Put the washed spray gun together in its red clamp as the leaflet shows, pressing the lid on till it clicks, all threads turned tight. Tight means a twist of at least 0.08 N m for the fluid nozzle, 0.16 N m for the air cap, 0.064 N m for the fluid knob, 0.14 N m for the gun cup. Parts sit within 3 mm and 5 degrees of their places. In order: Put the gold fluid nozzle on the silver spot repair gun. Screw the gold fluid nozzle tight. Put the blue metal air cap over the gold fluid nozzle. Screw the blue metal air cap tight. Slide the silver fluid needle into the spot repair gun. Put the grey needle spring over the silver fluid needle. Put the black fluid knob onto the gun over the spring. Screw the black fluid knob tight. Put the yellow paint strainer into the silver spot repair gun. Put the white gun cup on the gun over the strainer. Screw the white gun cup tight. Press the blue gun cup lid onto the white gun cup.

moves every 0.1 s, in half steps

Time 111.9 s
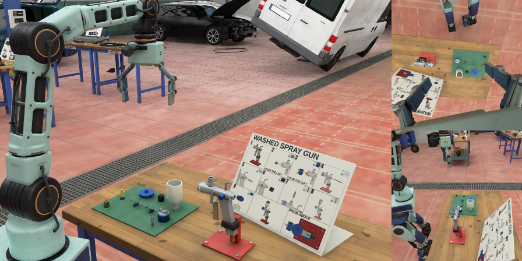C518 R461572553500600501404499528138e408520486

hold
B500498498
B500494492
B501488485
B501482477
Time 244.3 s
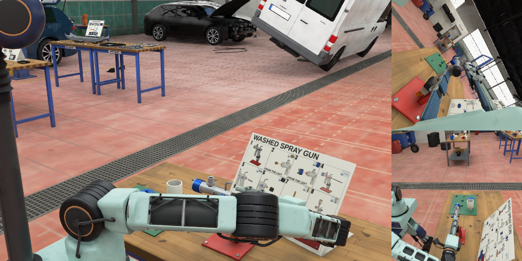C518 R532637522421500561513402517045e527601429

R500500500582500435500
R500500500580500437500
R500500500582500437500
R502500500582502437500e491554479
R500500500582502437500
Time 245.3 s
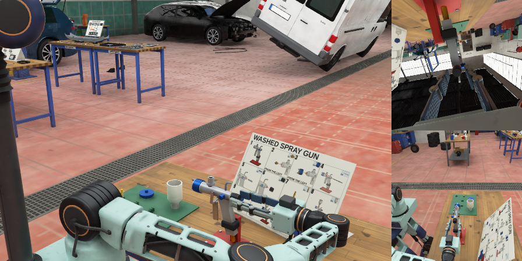C518 R532637522421500561440518422045e523628421

R500500500582500437500e499516504
R500502500580500437500e496514501
R500500500580500437500
R500500500570500446500
R500500500539502471500
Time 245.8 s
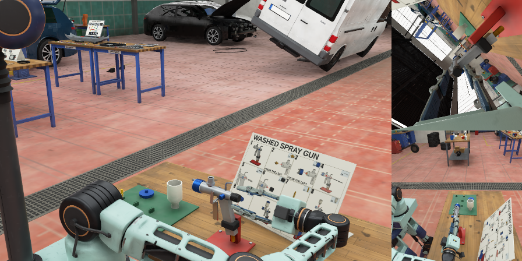C518 R532637522421500561473590465045e521634423

hold
R500500500500500500500
R500500500500500500460
R500500500500500500460
R500500500500500500460
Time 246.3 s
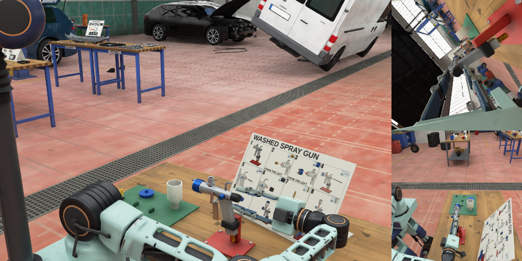C518 R532637522421500561476592470036e521635422

R500500502500500500464
R500498502
hold
R500498502486500511500
R500498502454500535500
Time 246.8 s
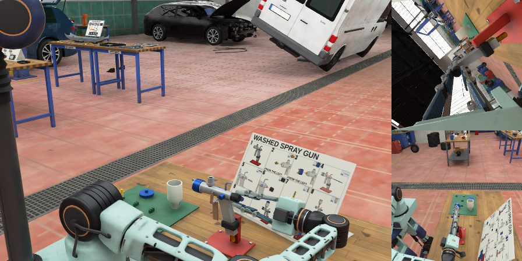C518 R532638522421500561474590466024e521635422

R500498500431500556500
R500498500420500563500
R500498500418498563500
R500498500416500566500
R500498500416500566500e509452504
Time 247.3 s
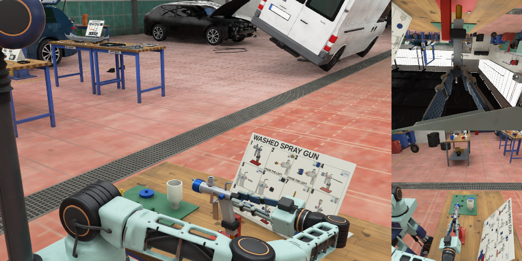C518 R532638522421500561440520423023e524621421

R500498500418498563500
R500498500420498563500
R500498500418498565500
R500498500418498565500
R500498500418498563500
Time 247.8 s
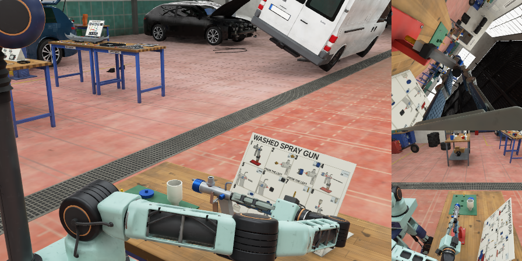C518 R532638522421500561456430443023e526608425

R500498500418498563500
R500498500418498565500e503462524
R500498500418498565500
R500498500416498566500
R500500500418500565500
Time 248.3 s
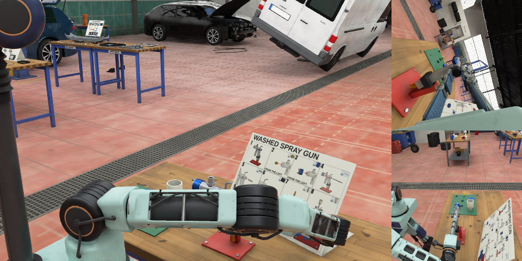C518 R532637522421500561511402515023e527596432

R500500500418500565500
R500500498418500563500
R500500498418500563500e500474529
R500500498418500565500
R500500498418500565500
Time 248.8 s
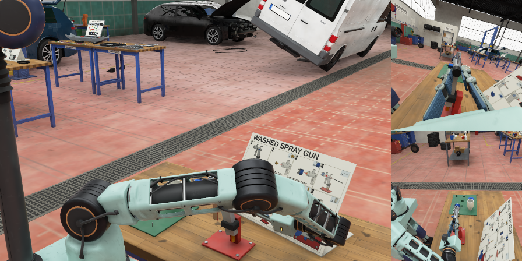C518 R532637522421500561556461573023e527588441

R500500498418500563500
R500500498418498563500
R500500498418498563500
R499500496418500563500e500488527
R499500496418500563500
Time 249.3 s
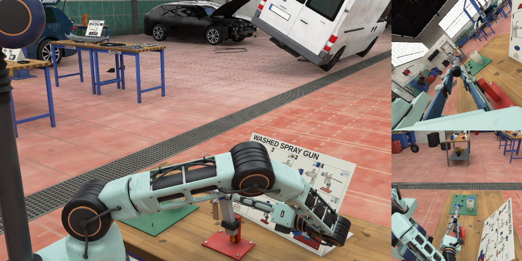C518 R532637523421500561551554567023e527583450

R499500496418498563500
R499500496418498563500e499496515
R499500496416498566500
R499500496416500566500e500500500
R499500496418498563500
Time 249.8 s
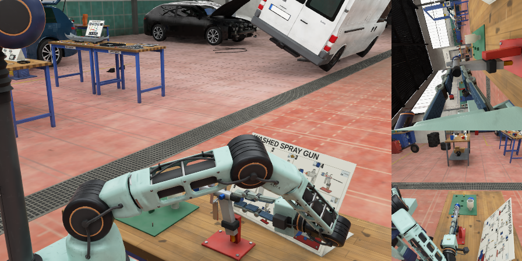C518 R532637523421500561501600501023e526581454

R499500496430498554500e500500510
R499500496462498531500
hold
hold
R500500500500500500500
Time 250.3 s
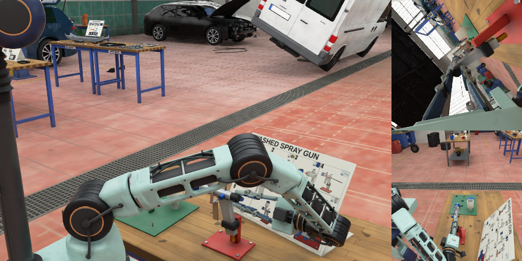C518 R532637523421500561476592469023e526581456

hold
hold
hold
R500500498502500500521
hold
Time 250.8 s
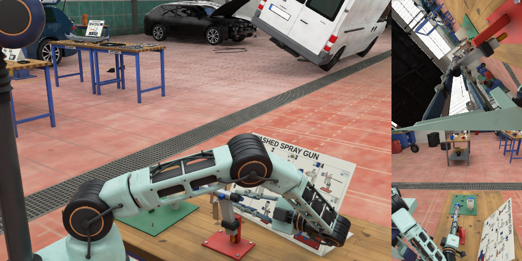C518 R532637522421500561476592469028e526581456

R500500500500500500500
hold
hold
R500500498523500483500
R500500498556500457500
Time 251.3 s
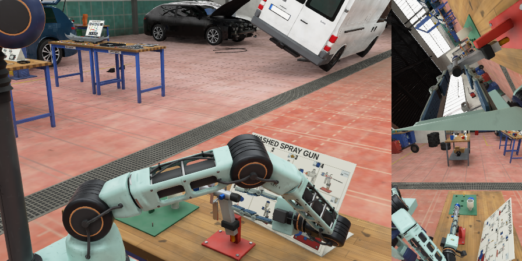C518 R532637522421500561485597481045e526581455

R500500498575500442500
R500500498582500437500
R500500500582500437500
R500500500584500434500e502516463
R500500500584500434500
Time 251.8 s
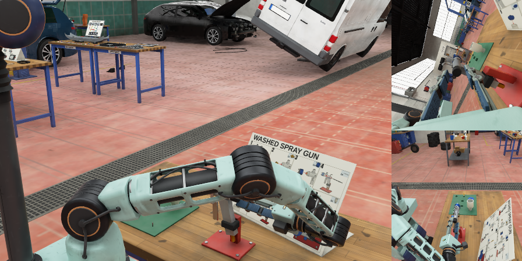C518 R531637522421500561540574553045e527584447

R500500498582500437500
R502500500580500437500
R500500500582500437500e500526463
R500498500584500436500
R500500500584500436500
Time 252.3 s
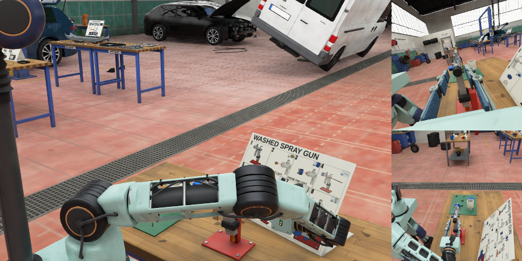C518 R531637522420500560560486579045e527591438

R502500502582502437500
R500500500580502437500e498532466
R500500500582500437500
R500500500584500434500
R500500502582502437500
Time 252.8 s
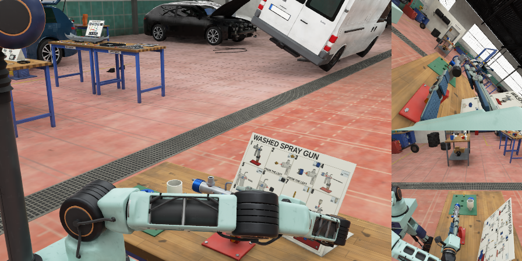C518 R531637522420500561526410535045e527599430

R500500500582502437500e495546470
R500500500582500437500
R502500500580500437500
R500500500582500437500
R500500500582502437500e492552481
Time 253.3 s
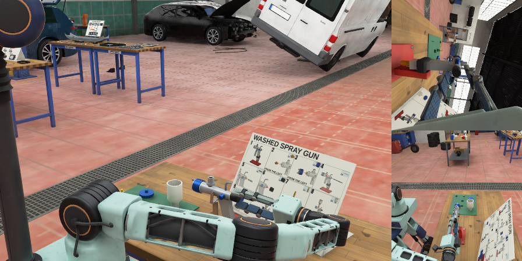C518 R532637522420500561470414460045e526611424

R500500502580502437500
R500500500582502435500
R498498500582500437500e491556496
R498500500582500437500
R500500500580502437500
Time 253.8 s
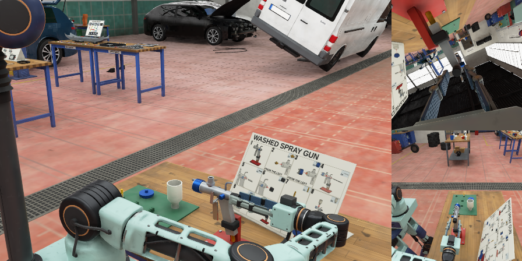C518 R532637522421500561439494421045e523626421

R500500500582502435500e493524497
R500500500582500435500e498506500
R500500500582500437500e503498503
R500500500582500437500
R500500500584500434500
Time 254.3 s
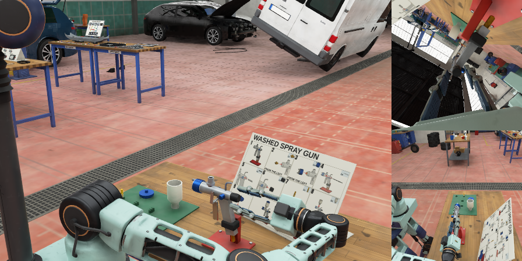C518 R532637522421500561463580452045e522631421

R500500500561500454500
R500500500528500479500
hold
R500500500500500500460
R500500502500500500460
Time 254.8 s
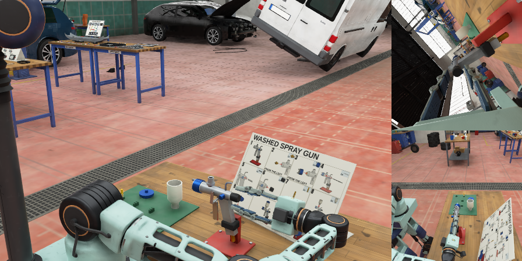C518 R532637522421500561476592470041e521635422

R500500502500500500460
R500500500500502500464
hold
R500498500500500500500
hold
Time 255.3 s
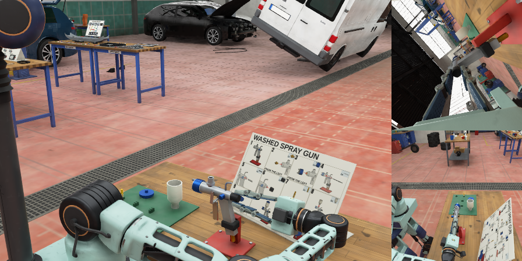C518 R531638522421500561477592470024e521635422

R500498500479500517500
R500498500444500543500
R500498500423500560500
R502498500418500565500
R502498500420498563500
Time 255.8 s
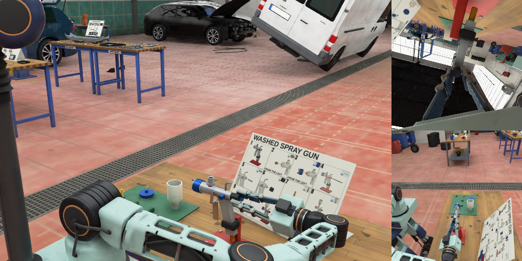C518 R531638522421500561445543429023e523626421

R502498500420498563500
R502498498418500565500
R502498498418500563500
R502498498418498563500e507452513
R502498498418498563500
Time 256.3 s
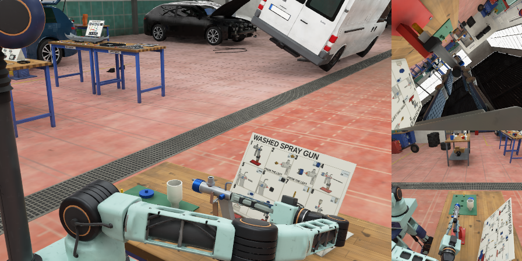C518 R531638522421500561447449432023e525612423

R502498498416498566500
R502498498418498565500
R502498498418498563500
R502498498418498563500
R502498498418500565500e504466526
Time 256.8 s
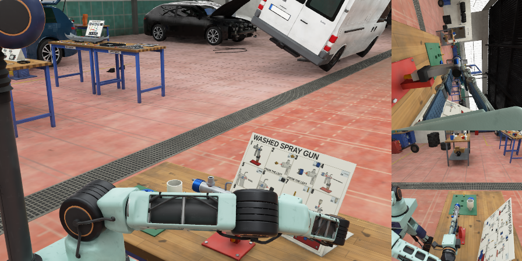C518 R531638523421501561496400496023e527599430

R502500498418500565500
R502500498418500565500
R502500498418498565500
R502500498418498565500
R501500496418500563500
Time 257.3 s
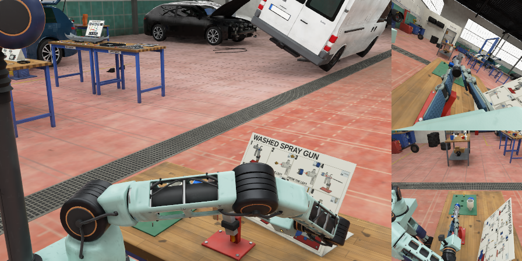C518 R531637523421500561549440564023e527590439

R499500496418500563500e499478525
R499500496418500565500
R499500496416500566500
R499500496416498564500
R499500496418498563500
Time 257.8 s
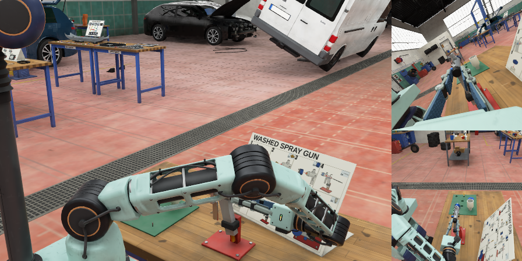C518 R531637523421500561557533575023e527584447

R499500496418500563500
R499500496418500565500
R499500494416498566500e499494523
R499500494418498563500e499498506
R499500494418498565500e500502502
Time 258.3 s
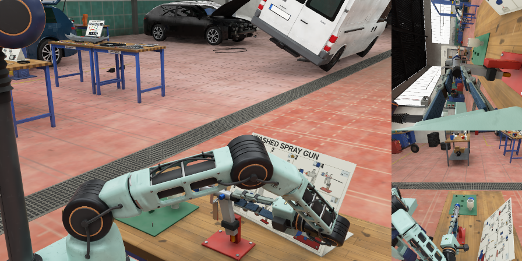C518 R531637523421500561515597520023e526581454

R499500494416498566500e501502504
R499500494418498565500
R499500494439500548500
R499500494472498523500
hold
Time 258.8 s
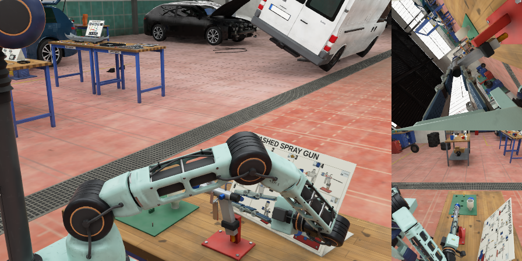C518 R531637523421500562476592470023e526580457

hold
R500500498500500500500
hold
hold
hold
R500500500500500500500
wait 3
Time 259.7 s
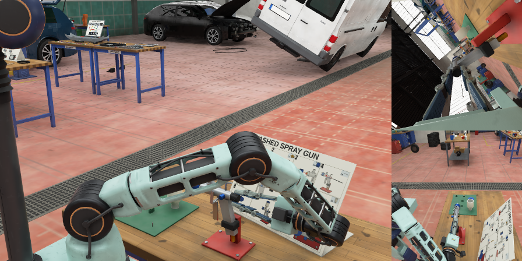C518 R531637523421500562476592469023e526580457

R500500500500500500521
hold
hold
hold
hold
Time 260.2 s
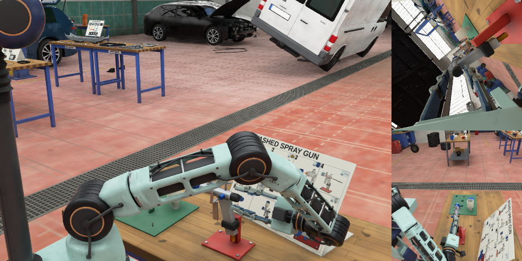C518 R531637523421500562476592469045e526580457

hold
R500500500502500500500
R500500498527498482500
R499500496559498454500
R499500496577500440500
R500498498582500437500
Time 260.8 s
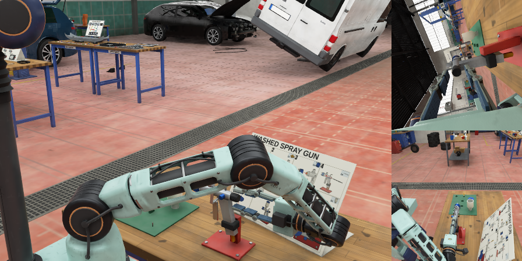C518 R531637522421500561503600505045e526581453

R500500500582500437500
R500500500584500434500e504516462
R500500498582500437500
R502500498582500437500
R502500502582500437500
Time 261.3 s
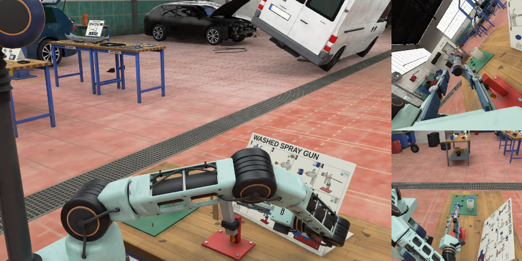C518 R531637522420500560552551569045e527586445

R500500502582502437500
R500500500582502437500e500526461
R500500500582500435500
R500500500582500435500
R500500500582500437500
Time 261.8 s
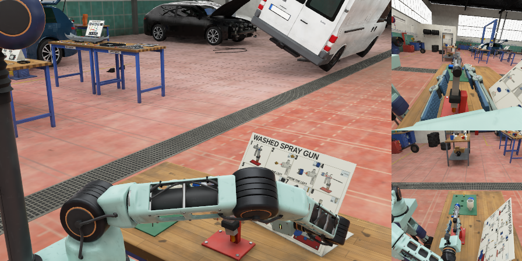C518 R531637522420501561554457572045e527592436

R500500500582500437500e498538464
R502500500582500437500
R500500500584500436500
R500500500584502436500
R500498500582502437500
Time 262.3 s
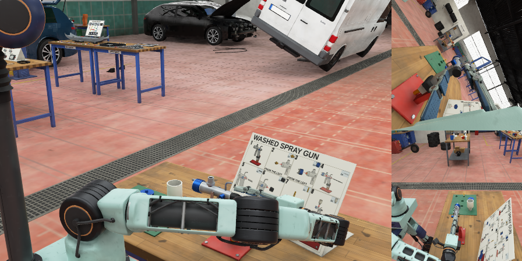C518 R531637522421500561508401511045e527602427

R500500500582500435500
R500500502582500435500
R500500500582500437500e491554479
R500500500584500436500
R500500500582500437500
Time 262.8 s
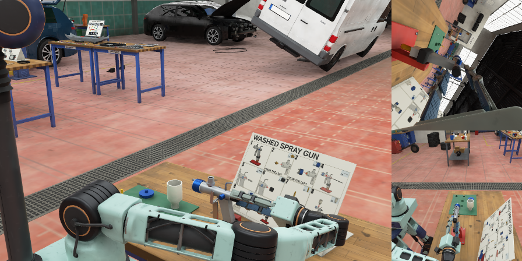C518 R531637522421500561455434441045e525615422

R500500500582502437500
R500500500584502436500e488558492
R500500500582500437500
R500500500582500435500e489540498
R500500500580502437500e496520499
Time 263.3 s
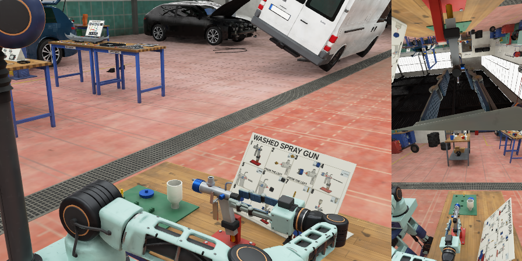C518 R531637522421500561441526423045e522628421

R500500500580502437500e498514500
R500500502584500434500
R498500502582500437500
R498500500558500456500
R500500498524500480500
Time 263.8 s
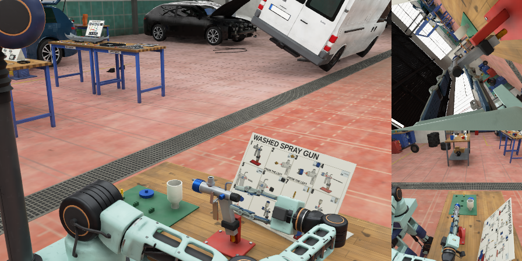C518 R531638522421500561475591468045e521636422

R500498500
R500500500500500500460
R500500500500500502460
R500500500500500502460
R500500500500500500466
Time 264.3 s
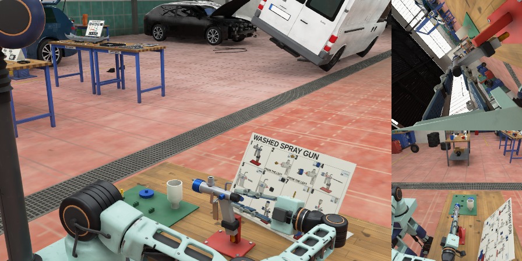C518 R531638522421500561476592470024e520636422

hold
hold
R500498502498500502500
R500498502474500520500
R500498500441500546500
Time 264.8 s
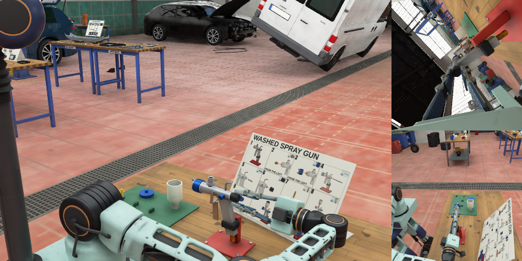C518 R531638522421500561471588463023e521635422

R500498500422500562500
R500498500416500566500
R500500500414500566500
R500500500416498566500
R500500500414498566500e510450508
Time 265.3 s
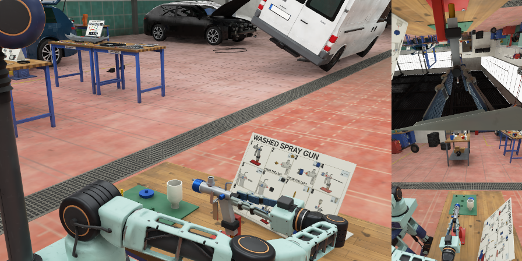C518 R531637522421499561439510421023e524620421

R500500498416498564500
R500500498416498564500
R500500498414498566500
R500500498414498566500
R499500496416498566500
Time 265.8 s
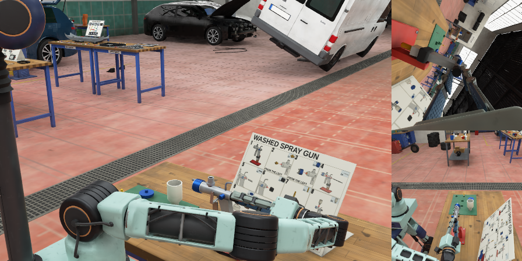C518 R531637523421500562462421452023e526606425

R499500496416496566500e506460527
R499500496416496566500
R499500496416498566500
R499500496416498566500
R499498496415498568500
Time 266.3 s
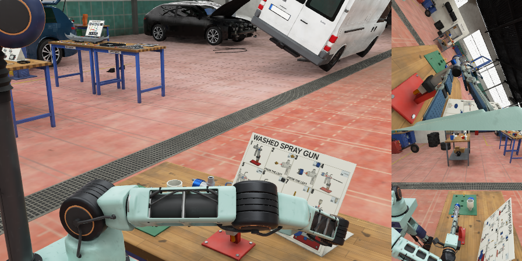C518 R531638523421501561520406527023e527595433

R499498494415498568500
R499498494417498568500e501476531
R499498494417498568500
R499498494416498566500
R499498494416498566500
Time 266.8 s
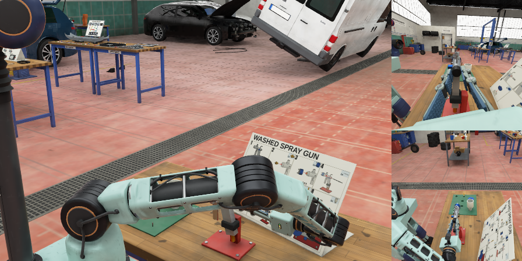C518 R531638523421500561559478577023e527587442

R499498494415500568500
R499498496416500566500e498484529
R499498496416498566500
R499498496414498566500
R499498496416498566500
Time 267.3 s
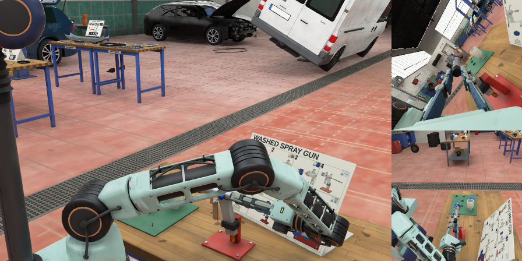C518 R531638523421500561542572555023e526582451

R499498496416500566500e499494515
R499498496415500568500e499496504
R499500496418500565500
R499500496427498559500
R499500496443498546500
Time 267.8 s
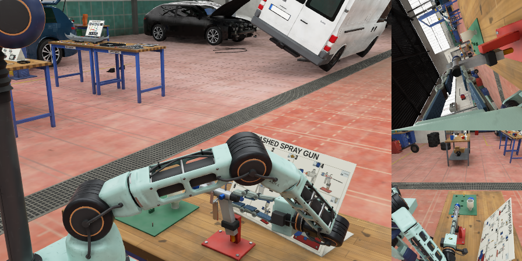C518 R531637523421500561488598485023e526580457

R499500496456500534500
R499500496467500526500
R499500496479498517500
hold
hold
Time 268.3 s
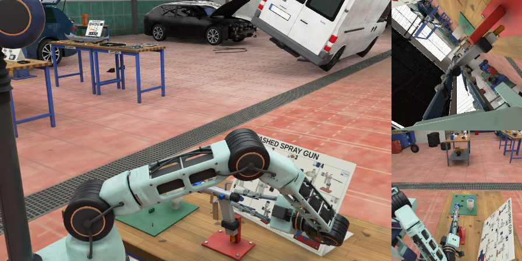C518 R531637523421500561470587461023e525579460

R500502498500500500512
hold
hold
hold
hold
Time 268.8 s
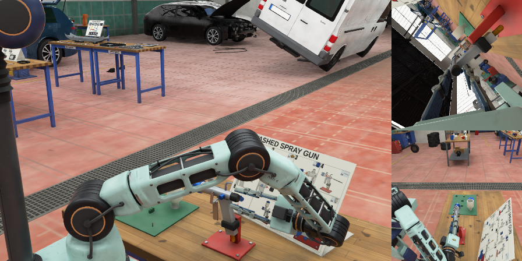C518 R531637522421500561470587461036e525579460

R500500500
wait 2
R503500497
R510498492
R515490486501500496500
R517478484504500489488
